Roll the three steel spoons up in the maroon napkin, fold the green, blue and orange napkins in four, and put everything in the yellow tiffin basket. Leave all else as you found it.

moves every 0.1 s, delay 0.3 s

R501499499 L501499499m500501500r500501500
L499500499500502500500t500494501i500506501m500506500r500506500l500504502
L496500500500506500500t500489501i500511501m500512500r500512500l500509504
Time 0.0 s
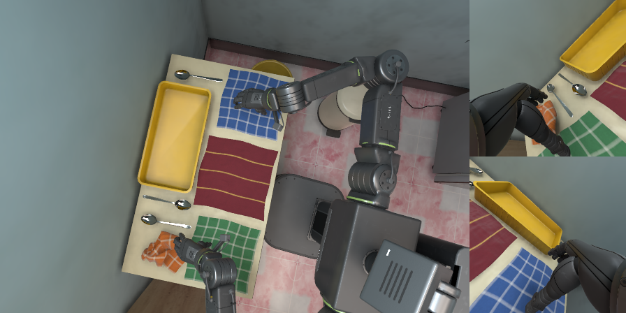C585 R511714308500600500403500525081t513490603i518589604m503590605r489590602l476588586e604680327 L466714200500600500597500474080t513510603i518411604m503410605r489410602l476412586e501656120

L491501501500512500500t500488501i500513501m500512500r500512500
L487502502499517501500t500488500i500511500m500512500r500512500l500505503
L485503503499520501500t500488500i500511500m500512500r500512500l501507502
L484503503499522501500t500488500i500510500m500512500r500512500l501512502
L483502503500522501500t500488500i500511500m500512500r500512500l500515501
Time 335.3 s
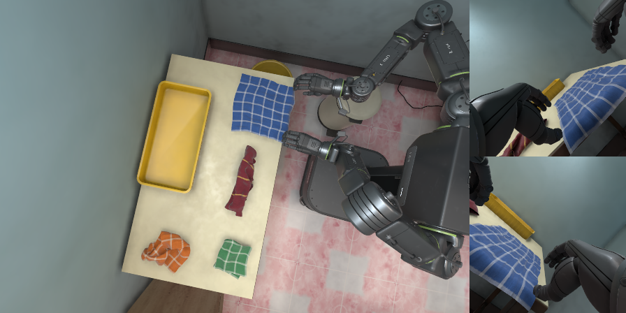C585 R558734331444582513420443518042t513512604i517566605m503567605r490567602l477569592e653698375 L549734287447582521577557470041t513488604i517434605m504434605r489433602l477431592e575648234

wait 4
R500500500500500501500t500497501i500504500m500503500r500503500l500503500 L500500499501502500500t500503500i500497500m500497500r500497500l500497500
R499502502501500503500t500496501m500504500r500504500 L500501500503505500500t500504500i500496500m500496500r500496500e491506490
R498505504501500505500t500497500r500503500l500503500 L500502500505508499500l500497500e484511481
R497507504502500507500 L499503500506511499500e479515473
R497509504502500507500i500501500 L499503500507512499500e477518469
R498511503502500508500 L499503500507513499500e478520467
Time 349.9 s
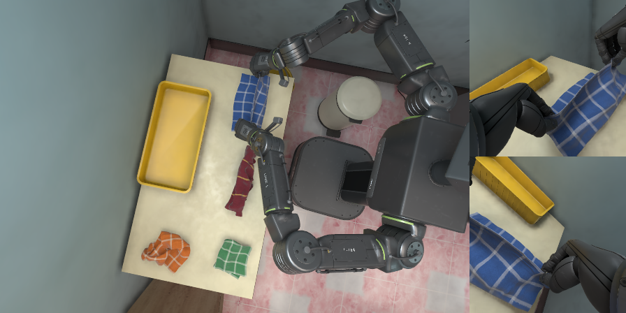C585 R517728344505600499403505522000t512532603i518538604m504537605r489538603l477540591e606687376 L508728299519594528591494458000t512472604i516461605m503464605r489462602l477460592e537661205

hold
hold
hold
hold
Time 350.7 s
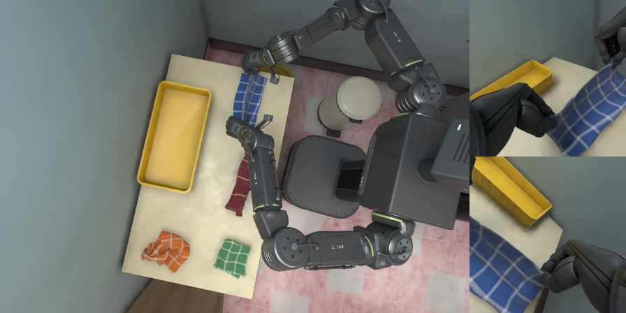C585 R511728345505600499403505522000t512532603i518538604m504537605r489538603l477540591e598687378 L502728300518594528591495458000t512472604i516461605m503464605r489462602l477460592e529661207

R500500499 L500500499
R500502499500500498500 L500502499499500499500
R499504499499500496500 L500504499498499497500
R499507499499500494500 L499507499496499495500
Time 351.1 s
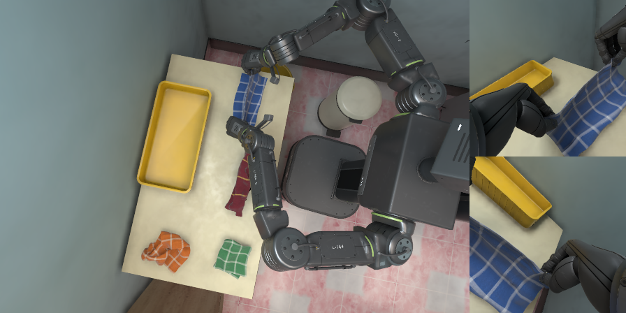C585 R512728345505600499403505522000t512532603i518538604m504537605r489538603l477540591e598687378 L503728300518594528591495458000t512472604i516461604m503464605r489462602l477460592e529661207

R498510500498500492500 L498510500494498494500
R497512500498500491500 L497512500493499493500
R496513500498500490500e485499492 L498513501493499493500
R496513500498500490500e485495492 L497512500493499493500
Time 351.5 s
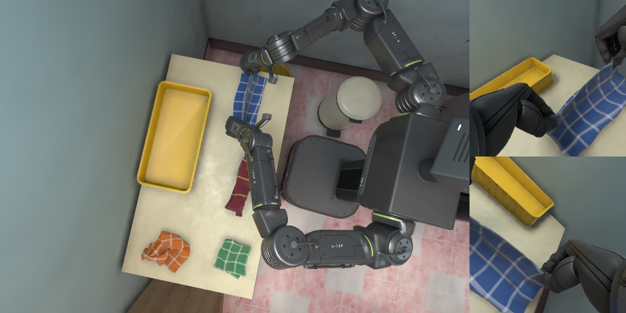C585 R511730345509600498403510522000t512532603i518538604m504537605r489538603l477540591e597687377 L502730300521594525591490459000t512472604i516461605m503464605r489462602l477460592e529662208

R495512500498500490500e484495491 L497512500493499493500
R495512500498500490500e483496490 L496512500493499492500
R495512500498500490500m501493496e482497489 L496511501493499492500
R494512501498500490500e481495488 L495512502493500491500
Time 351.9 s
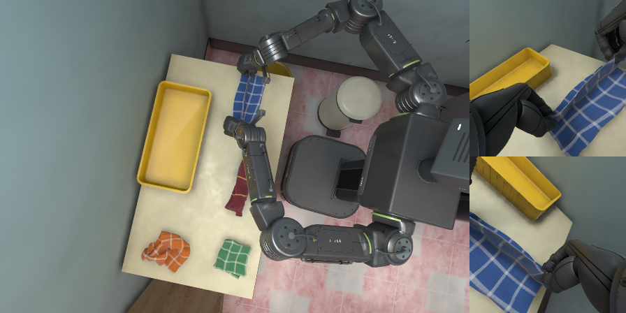C585 R510734346520598495405521522000t512532603i518538604m504537605r489538603l477540591e593687375 L501734300529594518590480462000t512472604i516461605m503464605r489462602l477460592e529664212

R493511501498500490500e481495487 L494511502493500492500
R493511501498500490500e481497486 L494511501493500492500
R492510501498500491500e481500485 L494510502493500492500
R493509501498500492500e480498485 L494509501494500493500
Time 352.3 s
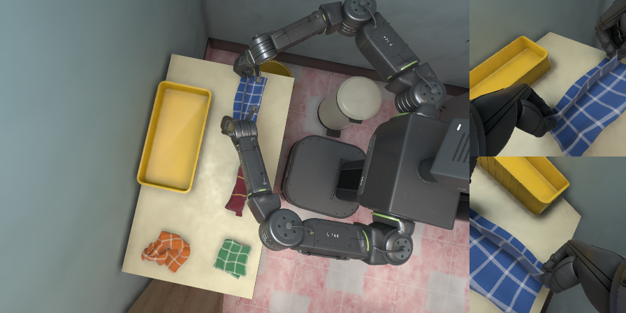C585 R508738346532595493408532521000t512532603i518538604m503537605r489538603l477540591e588686372 L500738301538592511588468464000t512472604i516461605m503464605r489462602l477460592e528668217

R494508501498500493500e483498486 L494508502494501494500
R495506501499500495500e485496488 L496506501496500496500
R496503500500500496500 L497504500497500497500
R498502500 L499502499498500498500
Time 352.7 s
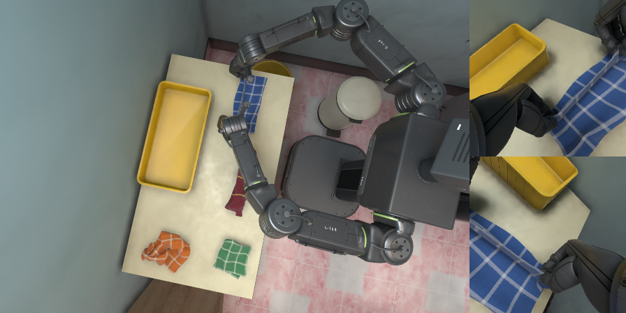C585 R506742346541591490412542520000t512532603i518538604m503537605r489538603l477540591e582685368 L498741301546589504585458467000t512472604i516461605m503464605r489462602l477460592e529673224

hold
hold
R501499499500500500500
hold
